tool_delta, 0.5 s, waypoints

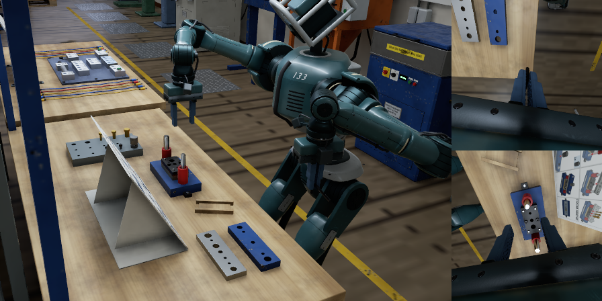R -112 556 1360, 0 100 0, -89 0 -45, 47. L 239 570 1012, 0 100 1, 96 0 28, 5. Base. Camera 809, 2 43 90, 100 -4 0

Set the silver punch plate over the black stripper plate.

R500500501500500500500 L500500500500500501495 B526519500
